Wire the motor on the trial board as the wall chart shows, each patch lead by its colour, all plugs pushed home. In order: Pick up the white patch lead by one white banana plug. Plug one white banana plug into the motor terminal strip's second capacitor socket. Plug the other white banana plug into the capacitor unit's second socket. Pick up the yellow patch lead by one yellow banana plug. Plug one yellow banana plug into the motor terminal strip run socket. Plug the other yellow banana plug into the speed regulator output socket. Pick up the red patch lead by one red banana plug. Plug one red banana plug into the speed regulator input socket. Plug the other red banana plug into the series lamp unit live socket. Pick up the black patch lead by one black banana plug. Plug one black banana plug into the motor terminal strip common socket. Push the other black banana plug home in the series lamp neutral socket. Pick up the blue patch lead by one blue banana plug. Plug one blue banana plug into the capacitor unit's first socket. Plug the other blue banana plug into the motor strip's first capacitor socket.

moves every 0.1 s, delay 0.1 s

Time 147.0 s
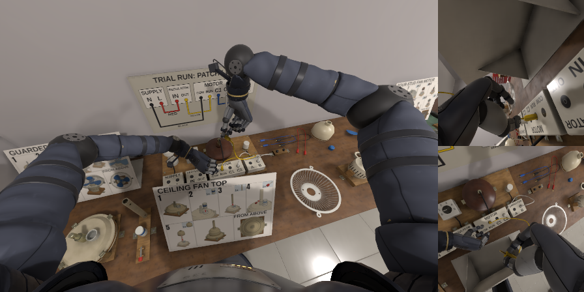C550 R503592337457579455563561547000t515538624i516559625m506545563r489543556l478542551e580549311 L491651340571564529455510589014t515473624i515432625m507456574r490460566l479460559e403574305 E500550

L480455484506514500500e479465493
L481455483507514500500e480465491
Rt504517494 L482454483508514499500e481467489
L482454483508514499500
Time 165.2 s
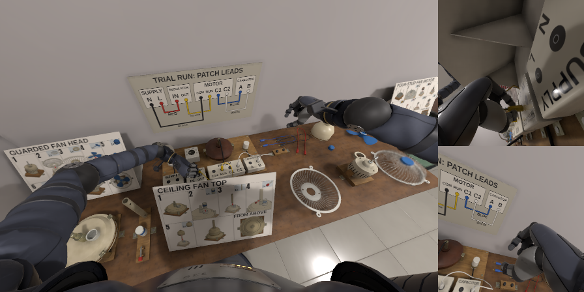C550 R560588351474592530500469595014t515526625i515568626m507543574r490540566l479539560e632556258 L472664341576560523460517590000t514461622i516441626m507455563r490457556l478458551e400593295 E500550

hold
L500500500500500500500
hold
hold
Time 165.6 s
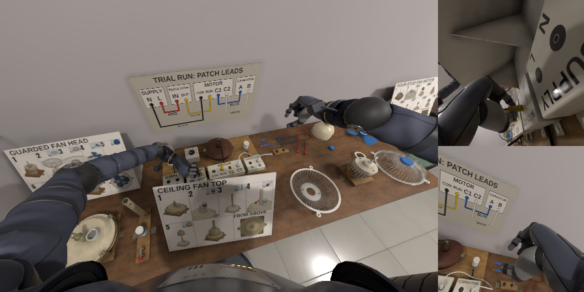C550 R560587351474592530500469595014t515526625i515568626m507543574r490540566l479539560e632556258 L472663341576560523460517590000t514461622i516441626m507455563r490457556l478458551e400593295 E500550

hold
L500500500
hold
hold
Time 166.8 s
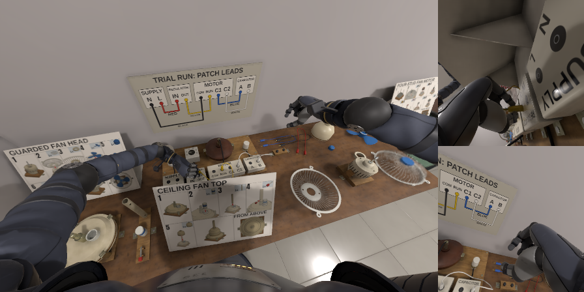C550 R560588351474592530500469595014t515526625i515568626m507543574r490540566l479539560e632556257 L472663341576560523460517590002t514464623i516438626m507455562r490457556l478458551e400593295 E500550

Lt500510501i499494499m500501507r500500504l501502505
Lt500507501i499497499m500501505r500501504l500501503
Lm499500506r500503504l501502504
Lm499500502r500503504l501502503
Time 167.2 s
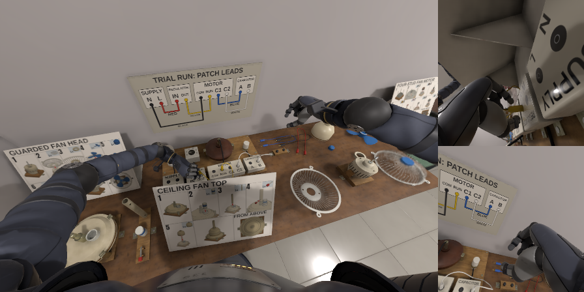C550 R560588351474592530500469595014t515526625i515568626m507543574r490540566l479539560e632556258 L472663341576560523460517590014t514473623i515432625m507456568r490458560l479460555e400593295 E500550

L494501497500500501500i500501500m500500502
L486501492500499502500m500500502r500500502l500500502
L478497488501499501500r500500502
L472491484502499500500m500500502
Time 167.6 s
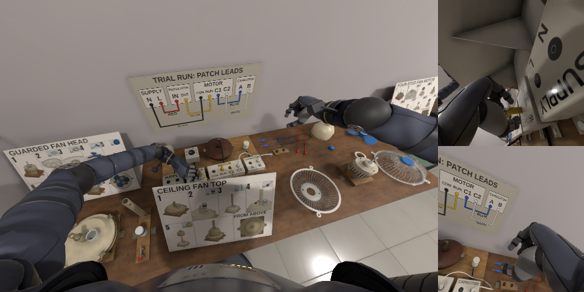C550 R560588351474592530500469595014t515526625i515568626m507543574r490540566l479539560e632556257 L469664339575562523459516590015t514474624i515432625m507456570r490460564l479462558e397592293 E500550

L469487485501500500500m500500502r500500502l500499501
L469486486m500500502r500499501
L473489490499501500500m500500502l500500501
L479492493498501500500
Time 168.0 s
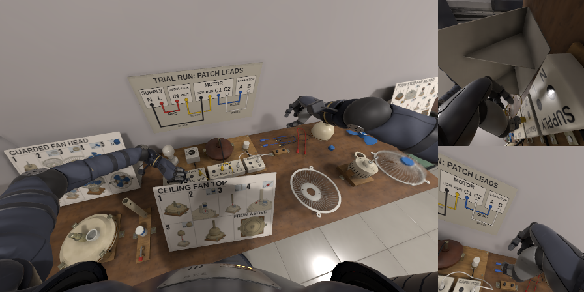C550 R560588351474592530500469595014t515526625i515568626m507543574r490540566l479539560e632556258 L456659333575561525459514590015t514474624i515432625m506456573r490460566l479461559e386587286 E500550

L488495496
hold
L499500500
hold
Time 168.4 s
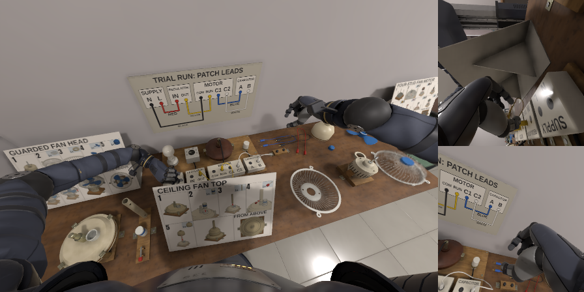C550 R560588351474592530500469595014t515526625i515568626m507543574r490540566l479539560e632556257 L450657331575562523459516590015t514474624i515432625m507456574r490460566l479461560e382585283 E500550

hold
L500494500498497499500
L498484501497493499500
L497476505497487499500
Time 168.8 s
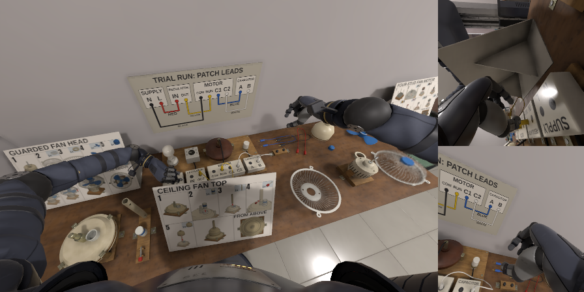C550 R560588351474592530500469595014t515526625i515568626m507543574r490540566l479539560e632556257 L450655331575562524457518588015t514474624i515432625m507456574r490460566l479461560e382585283 E500550

L497472509497483499500
L498469512496479498500
L497466514496476496500
L496466515496475495500
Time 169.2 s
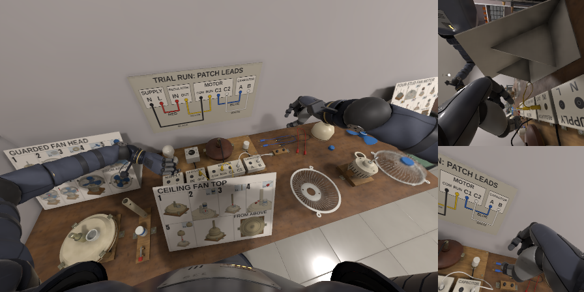C550 R560588351474592530500469595014t515526625i515568626m507543574r490540566l479539560e632556258 L449642336567562541434524572015t514474624i515432625m507456574r490460566l479461560e374579276 E500550

L495468514496475495500
L495469513496475494500
L494470513496476492500
L493471512495476491500
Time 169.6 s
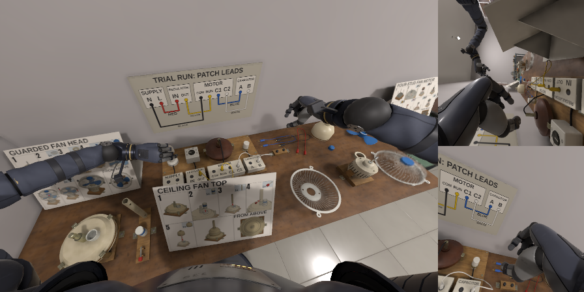C550 R560588351474592530500469595014t515526625i515568626m507543574r490540566l479539560e632556258 L446628343552561560415534541015t514474624i515432625m507456574r490460566l479461560e367573265 E500550

L493472511495477491500
L493473509494477490500
L493473509493478489500
L493474508492479488500
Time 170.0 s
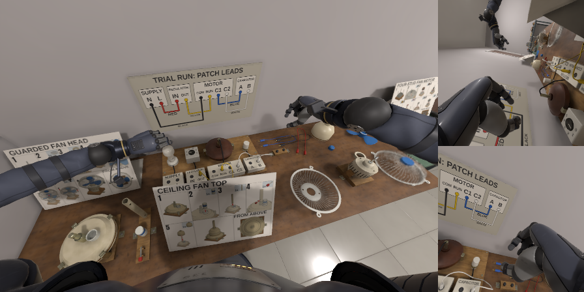C550 R560588351474592530500469595014t515526625i515568626m507543574r490540566l479539560e632556257 L442615348538561570413548505015t514474624i515432625m507456574r490460566l479461560e363570257 E500550

L493476507491479488500
L494479505491482489500
L495482504491485490500
L496484503491486491500
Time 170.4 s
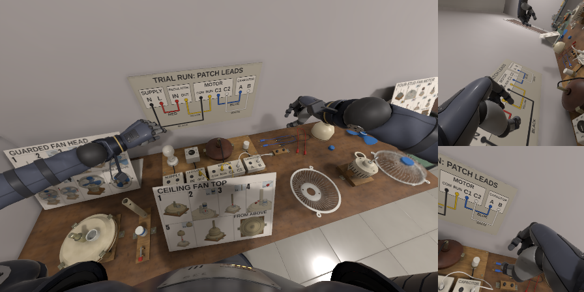C550 R560588351474592530500469595014t515526625i515568626m507543574r490540566l479539560e632556258 L439606351528565571425561474015t514474624i515432625m507456574r490460566l479461560e361569251 E500550

L496483503489485490500
L495482503487483488500e505525491
L494481503486482488500
L494482502485482488500
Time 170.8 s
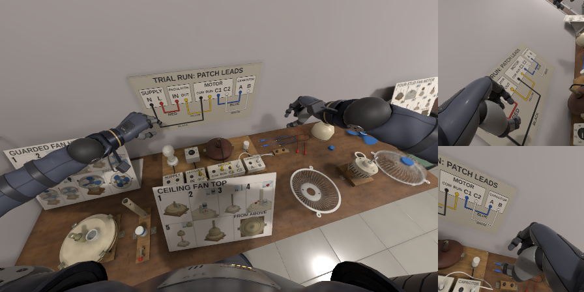C550 R560588351474592530500469595014t515526625i515568626m507543574r490540566l479539560e632556258 L437599352523574564445564446014t514474624i515432625m507456574r490460566l479461560e362576247 E500550

L496482502485483489500
L497484502484484489500
L498486501483485489500
L498487501483486490500
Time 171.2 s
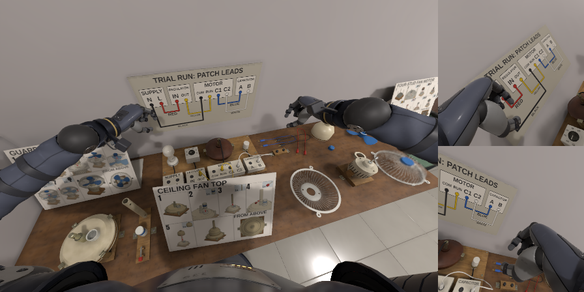C550 R560588351474592530500469595014t515526625i515568626m507543574r490540566l479539560e632556258 L435592352523584550473555421014t514474624i515432625m507456574r490460566l479461560e364582249 E500550

L499489500484487492500
L500492500485489493500
L500495500489491495500
L500497500492493497500
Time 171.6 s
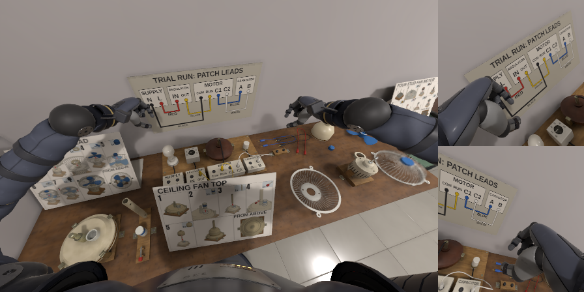C550 R560588351474592530500469595014t515526625i515568626m507543574r490540566l479539560e632556257 L435588352526590534494536407014t514474624i515432625m507456574r490460566l479461560e368585258 E500550

hold
L500499500499499500500
hold
hold
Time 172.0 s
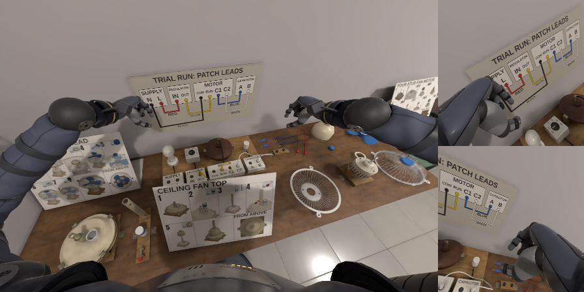C550 R560588351474592530500469595014t515526625i515568626m507543574r490540566l479539560e632556258 L435588351526592530500531405014t514474624i515432625m507456574r490460566l479461560e369585262 E500550

hold
B494500506
B483500517
B470499531
R498497494 L497497493 B459498543
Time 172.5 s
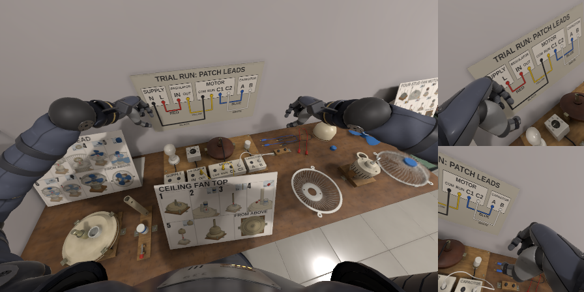C551 R560588350474592529500470595014t515526625i515568626m507543574r490540566l479539560e632556256 L435588351526592530499531405014t514474624i515432625m507456574r490460566l479461560e369585260 E500550

R497496494 B449498551
B442497557
L501499498 B439497562
R501500500 B438496563
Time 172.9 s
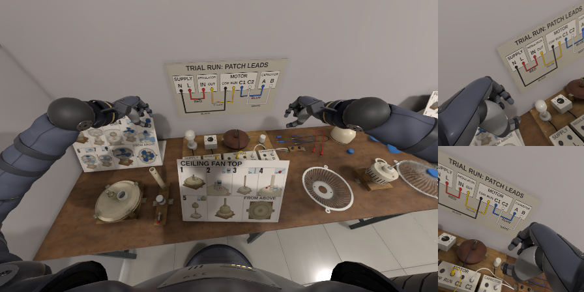C550 R560588351474592530500469595014t515526625i515568626m507543574r490540566l479539560e633556258 L435588351526592530500531405014t514474624i515432625m507456574r490460566l479461560e370585262 E500550

B440497560
B445497554
B453498547
B463498537
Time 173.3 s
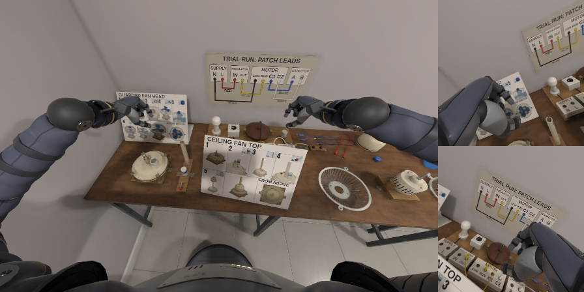C550 R560587351474592530500469595014t515526625i515568626m507543574r490540566l479539560e632556259 L435588351526592531500532405014t514474624i515432625m507456574r490460566l479461560e369585262 E500550

R502502503 L502501504 B475499525
L502502505499500500500 B488499511
R503503503 L503502505 B497500504
B500500506
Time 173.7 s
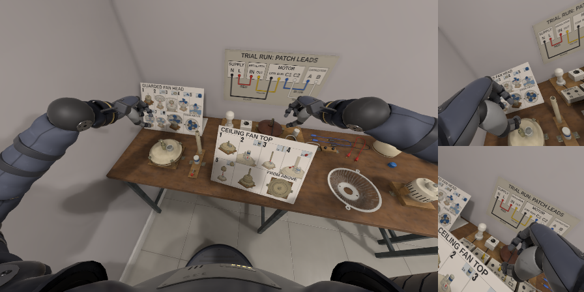C550 R560587351474592530500469595014t515526625i515568626m507543574r490540566l479539560e632556259 L435587352526592531500532405014t514474624i515432625m507456574r490460566l479461560e369585263 E500550

R501501502 B501500514
B501500522
R497498498 L497499497 B500500528
B500500534
